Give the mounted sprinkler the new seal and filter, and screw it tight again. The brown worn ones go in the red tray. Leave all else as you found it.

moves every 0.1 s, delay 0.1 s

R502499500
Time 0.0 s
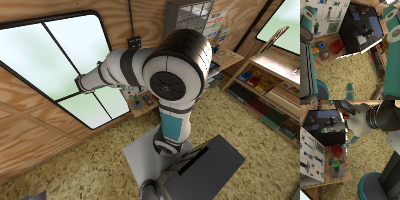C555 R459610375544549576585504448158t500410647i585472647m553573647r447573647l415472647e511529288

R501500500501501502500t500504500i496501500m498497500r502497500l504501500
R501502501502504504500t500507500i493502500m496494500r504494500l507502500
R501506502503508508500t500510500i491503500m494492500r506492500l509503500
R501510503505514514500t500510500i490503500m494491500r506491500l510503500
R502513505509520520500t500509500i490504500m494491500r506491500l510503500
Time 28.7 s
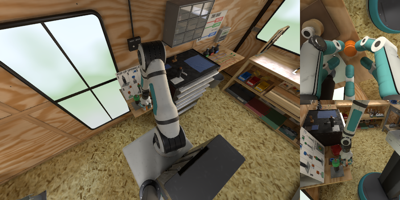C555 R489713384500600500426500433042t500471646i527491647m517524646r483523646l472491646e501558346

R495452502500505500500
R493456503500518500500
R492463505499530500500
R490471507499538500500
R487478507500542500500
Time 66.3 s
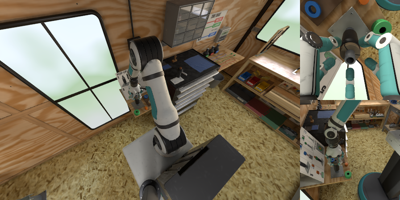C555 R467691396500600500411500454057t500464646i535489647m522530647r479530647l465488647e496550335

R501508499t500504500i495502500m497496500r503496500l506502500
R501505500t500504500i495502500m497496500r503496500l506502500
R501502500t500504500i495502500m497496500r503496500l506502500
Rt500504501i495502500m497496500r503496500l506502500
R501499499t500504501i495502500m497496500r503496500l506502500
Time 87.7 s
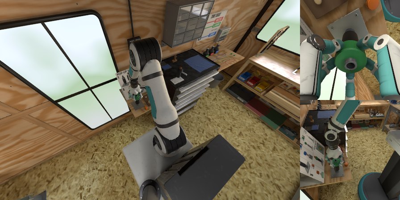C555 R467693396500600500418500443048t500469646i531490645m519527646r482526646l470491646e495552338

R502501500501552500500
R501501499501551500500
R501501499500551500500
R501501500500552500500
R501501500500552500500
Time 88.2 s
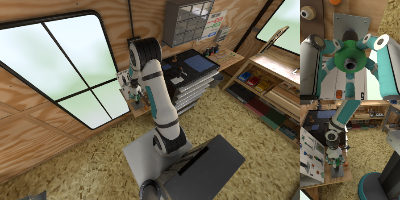C555 R467693396500600500406500535048t500469646i531490645m519527646r482526646l470491646e495552338

R501501499500552500500
R501501499500552500500
R501501499500551500500
R501501499500551500500
R501501500500552500500
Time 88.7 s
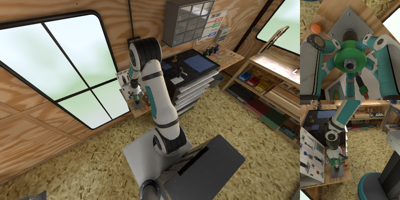C555 R467693396500600500477500597048t500469646i531490645m519527646r481526646l470491646e495552338

R501501500500552500500
R501501500500552500500m481471481
R501501500500552500500
R500501500500551500500
R500501500500551500500
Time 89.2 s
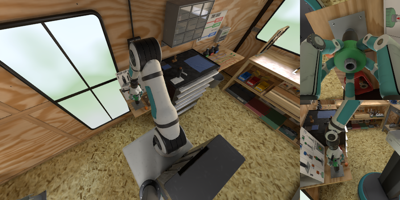C555 R467694396500600500560500580048t500469646i530490645m519527646r481526646l470491646e495552338

R501501500500552500500
R501501500500552500500
R501501500500552500500
R501501500500552500500
R501501500500551500500
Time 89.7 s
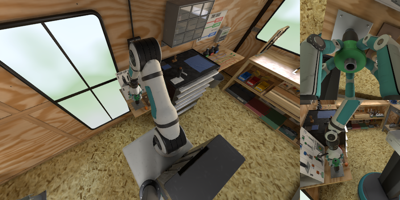C555 R467694396500600500599500485048t500469646i530490645m519527646r481526646l470491646e495552338

R501501500500546500500
R501501500500538500500
R501501500500524500500
R501501500500510500500
hold
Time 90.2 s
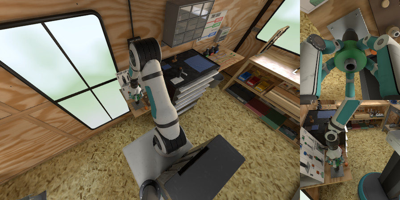C555 R467694396500600500563500422048t500469646i530490645m519527646r481526646l470491646e495553338

hold
Rt500517492i479509489m487479489r514479488l524506489
R501501500500499500500t500504498i495502498m497495498r504495498l506502498
Rt500499500i500500501m500500501r500500501l500500501
Ri501500500m501500500r500501500l499500500
Rt500499500
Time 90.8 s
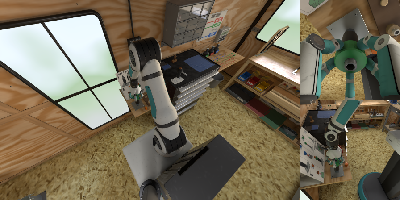C555 R467694396500600500562500421052t500467646i532490646m520529647r480528647l468491647e495553338

R501502500500498500500t500499500i500500499m500500499r500500499l500499499
R501501499500487500500t500496500i503499500m502502500r498502500l497499500
R501500499500475500500t500493500i507497500m504504500r496505500l494497500
R501499499500463501500i508497501m505505500l494497500
R501499499500454501500i504498501m503502500r498503500l496498500
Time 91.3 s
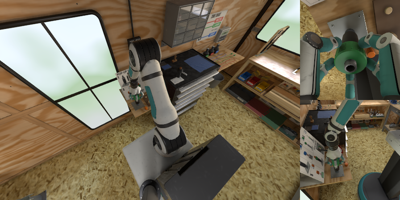C555 R467694396500600500580499440061t500462646i536488646m522532646r478531647l464489647e495553338

R502499499500450500500m501500500
R501499500500450500500i499500500
R501499500500450501500m499499500
R501499499500450501500
R501499499500450500500
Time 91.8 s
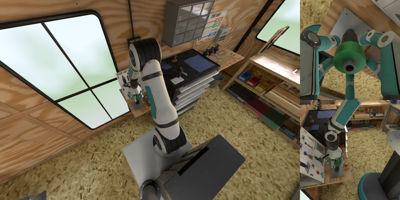C555 R467694396500600500598500521065t500460646i539487647m524533646r476533647l462487647e495553338

R501499499500449500500
R501499500500449500500
R501499500500450500500
R501499499500450500500
R501499499500450500500
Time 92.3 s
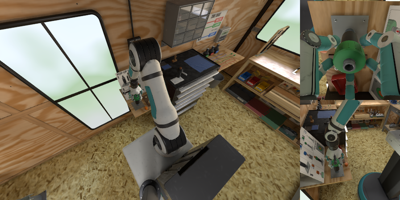C555 R467694396500600500538500592065t500460646i539487646m524533646r476533647l461487647e495553338

R501499500500450501500
R501499500500449500500
R501499499500449500500
R501499499500450500500
R501499499500450500500
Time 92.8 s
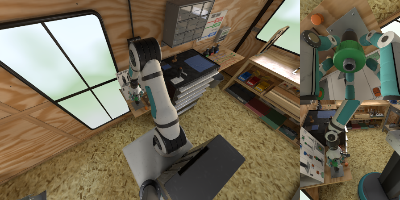C555 R467694396500600500438500578065t500460646i539487646m524533646r476533647l461487647e495552337

R501499499500450500500
R501499499500450500500
R501499500500449500500
R501499500500449500500
R501499499500450500500
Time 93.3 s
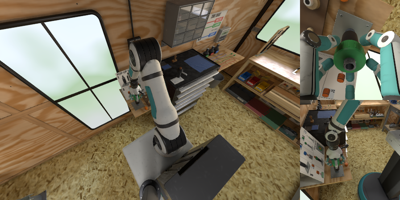C555 R467694396500600500400500493065t500460646i539487646m524533646r476533647l461487647e495552337

R501499499500450500500
R501499499500450500500
R501499500500450500500
R501499500500456500500
R501499499500464500500
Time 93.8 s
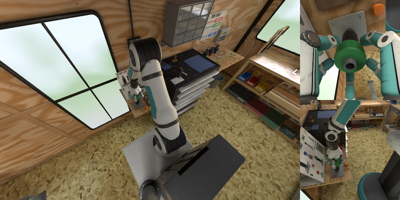C555 R467694396500600500447500415065t500460646i539487646m524533646r476533647l461487647e495552337

R501499499500478500500
R501499499500492500500
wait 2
R501499500t500501500r501499500l501500500
Rt500504500i496501500m498497500r503496500l504501500
Rt500505500i496502500m497496500l505502500
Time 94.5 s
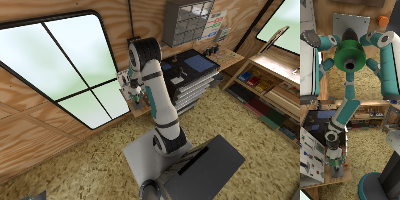C555 R467694396500600500472500404064t500460646i539487646m524533646r477532647l462487647e495552337

Rt500505500i496502500r503496500
Rt500505500i496502500m497496500r503496500l505502500
Rt500505500i496501500m497496500r503496500l505502500
Rt500499500i496501500r503496500
Rt500499500i495501500m501500500r500499500l501500500
Rt500509497i490503497m493491496r507491496l511503496
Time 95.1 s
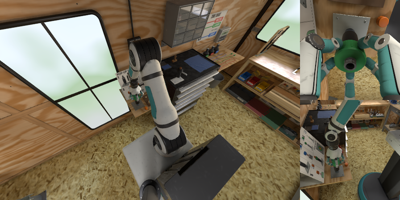C555 R467694396500600500472500404053t500464647i533489647m520528647r480527647l468490647e495552337

Rt500519492i477507489m485480489r515480488l524508488
Rt500527487i467511480m479471480r521471479l535511479
R501499499500511500500t500526487i467511480m479471480r521471479l534511479
R501499499500525500500
R501499499500537500500m479473481
R501499499500546500500l534510480
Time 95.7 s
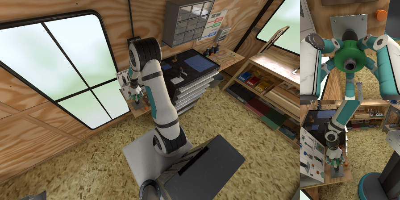C555 R467694396500600500448500414048t500467646i530490646m520526646r481526646l470491646e495552337

R501499499500549500500
R501499499500550500500
R501499499500550500500
R501499499500550500500
R501499499500551500500
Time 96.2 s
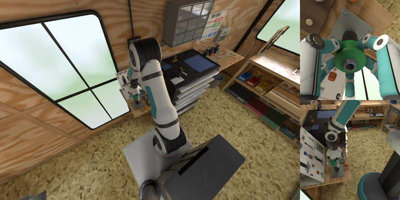C555 R467694396500600500400500491048t500467646i530490646m520526646r481526646l469491646e495552337

R501499499500551500500
R501499499500550500500
R501499499500550500500
R501499499500550500500m478473481l534509480
R501499499500550500500
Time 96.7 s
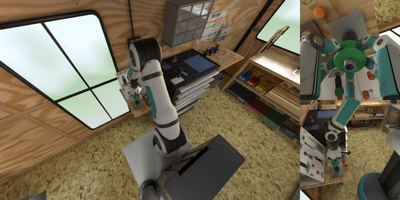C555 R467694396500600500436500577048t500468646i530490646m520526646r481526646l469491646e495552337

R501499499500551500500
R501499499500551500500
R501499499500550500500
R501500499500550500500
R501500499500550500500
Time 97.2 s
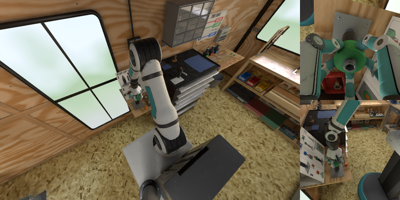C555 R467694396500600500526500596048t500468646i530490646m519526646r481526646l470491646e495552338

R501500499500550500500
R501500499500550500500
R501500499500550500500
R501500499500551500500
R501500499500551500500
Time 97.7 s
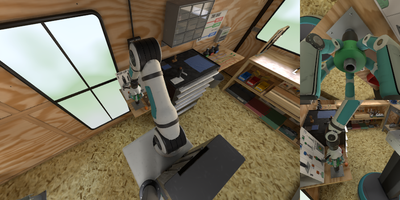C555 R467694396500600500594500534048t500468646i530490646m519526646r481526646l470491646e495553338

R501500499500550500500m477474481r521472480
R501500499500550500500
R501500499500550500500
R501500499500546500500
R501500499500538500500
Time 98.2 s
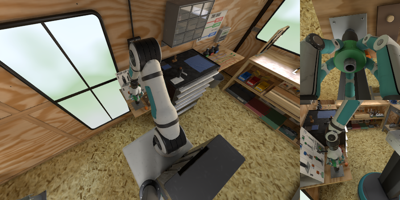C555 R467694396500600500587500450048t500468646i530490646m519526646r481526646l470491646e495553338

R501500499500525500500
R501500499500511500500
hold
hold
R501500499500499500500t500518492i477508488m483481488r516479488l525506488
R501500499500498500500t500505498i493503497m495494497r505494497l508502497
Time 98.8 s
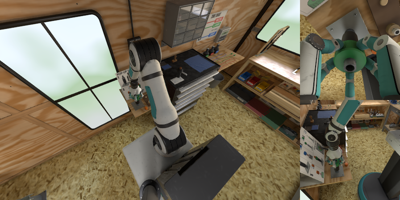C555 R467695396500600500560500420048t500468646i530490646m519526646r481525646l470490646e495553338

Rt500499500i500500501m500500501r500500501l500500501
Ri501500500m501500500r500501500l499500500
Rm500501500
R501500500500497500500t500500499i500500499m500501499r500501499l500500499
R501500500500487500500t500497499i502499499m501502499r499502499l498500499
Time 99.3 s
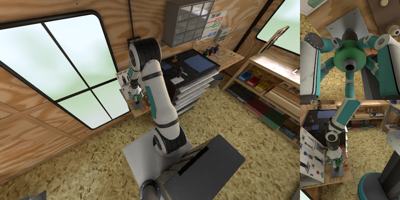C555 R467694396500600500562500421053t500465646i533490646m521528646r480527647l467489647e495553338

R501500499500475500500t500494500i506498500m503505500r496506500l494498500
R500499499500463500500t500493500i507497500r496507500l493498500
R500499500500454500500t500497501i504498501r497504501l495498501
R501499500500450501500r499501500l498499500
R501499500500449501500
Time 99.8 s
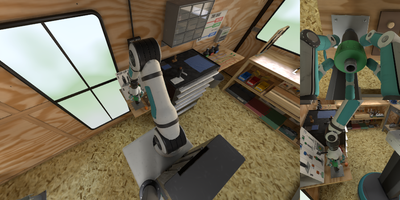C555 R467695396500600500596500473066t500459646i539487646m523532646r476533647l461487647e495553338

R501498500500450500500
R501499500500450500500
R501499500500449500500
R501499499500450500500
R501499499500450500500
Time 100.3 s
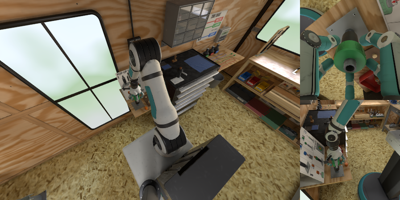C555 R467694396500600500577500564065t500459647i538487647m523533646r476533646l461487646e495553338

R501499500500450500500
R501499500499450500500
R501499499499449500500
R501499499500449500500
R501499500500450500500
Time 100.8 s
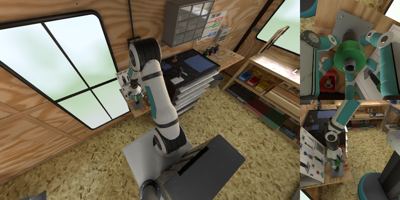C555 R467694396500600500491500600065t500459647i538487647m523533646r476533646l461487646e495553338

R501499500500450500500
R501500499500450501500
R501499499500450501500
R501499500500450500500
R501499500500450500500
